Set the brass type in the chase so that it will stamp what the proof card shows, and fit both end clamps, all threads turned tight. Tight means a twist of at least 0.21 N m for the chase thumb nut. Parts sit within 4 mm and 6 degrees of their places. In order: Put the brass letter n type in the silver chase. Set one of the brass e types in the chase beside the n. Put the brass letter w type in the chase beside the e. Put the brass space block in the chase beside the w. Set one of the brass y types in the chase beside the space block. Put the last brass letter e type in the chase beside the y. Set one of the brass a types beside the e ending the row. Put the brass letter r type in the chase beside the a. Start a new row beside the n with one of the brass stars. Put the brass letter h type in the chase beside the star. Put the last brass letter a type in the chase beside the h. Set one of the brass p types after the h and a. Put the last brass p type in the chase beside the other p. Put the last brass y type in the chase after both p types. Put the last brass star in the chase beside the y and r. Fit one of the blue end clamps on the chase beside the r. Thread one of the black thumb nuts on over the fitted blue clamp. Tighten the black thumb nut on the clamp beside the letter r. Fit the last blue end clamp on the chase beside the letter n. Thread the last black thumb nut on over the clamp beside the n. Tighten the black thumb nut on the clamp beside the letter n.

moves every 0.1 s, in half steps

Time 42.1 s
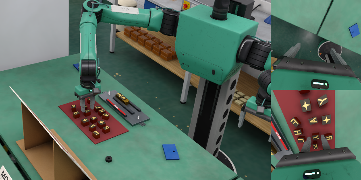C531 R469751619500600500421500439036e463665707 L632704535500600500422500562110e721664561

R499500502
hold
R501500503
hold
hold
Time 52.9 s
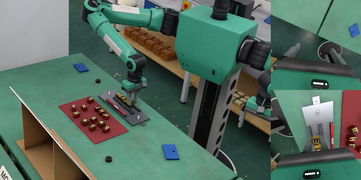C531 R520750637500600500421500439027e463663703 L632704535500600500422500562110e720664561

R497524505
R497514507500500500500
R497508505
hold
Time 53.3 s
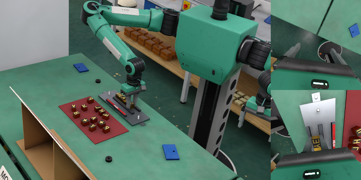C531 R519754637500600500421500438027e463665703 L632704535500600500422500562110e720664561

R498502504500500500510
R498502504500500500509
hold
hold
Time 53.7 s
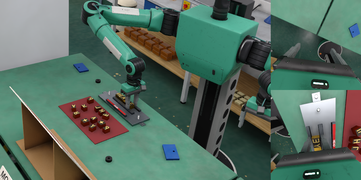C531 R519754637500600500421500438036e463665703 L632704535500600500422500562110e720664561

R499498502
R499480502
R496462503500498500500
R478464500500484500500e500476520
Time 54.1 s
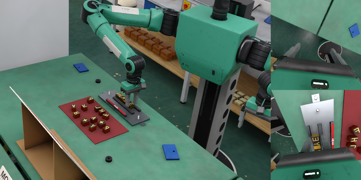C531 R519750637500600500422500438036e463664705 L632704535500600500422500562110e720664561

R453480496500470500500e498484528
R423490490500460500500e498492537
R400494488500454500500e497498543
R391494486500452500500e497500539
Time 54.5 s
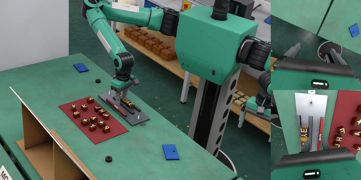C531 R504747635500600500442500419036e463661713 L632704535500600500422500562110e720664561

R391496486499452502500e498500532
R390498485499452502500
R391498486499452502500
R391500486499452502500
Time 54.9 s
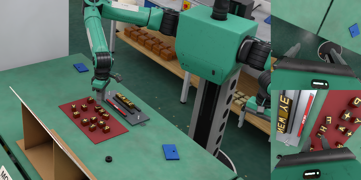C531 R480747631500600500474500403036e463662718 L632704535500600500422500562110e720664561

R393504487500450500500
R401508489500450500500
R412510489499452502500
R434510491499460502500e500504482
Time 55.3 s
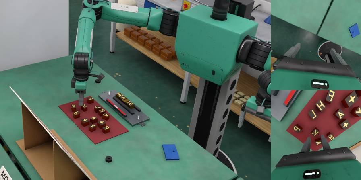C531 R458749628501600500510500401036e462665717 L632704535500600500422500562110e720664561

R456510495499470502500
R479508499499484502500
R495506502
R502502501
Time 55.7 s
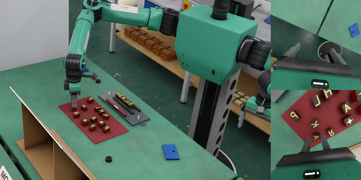C531 R452750628501600500524500403036e462665716 L632704535500600500422500562110e720664561

hold
hold
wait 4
R502500501
hold
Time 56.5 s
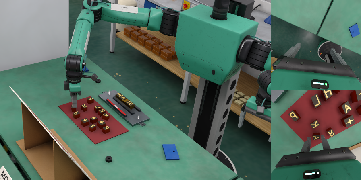C531 R452751627500600500524500403036e462666715 L632704535500600500422500562110e720664561

R502498501
hold
hold
R502514501
R503528499
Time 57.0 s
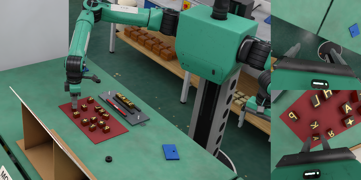C531 R452752627500600500524500403036e462666715 L632704535500600500422500562110e720664561

R502526501
R500514500500502500464
hold
hold
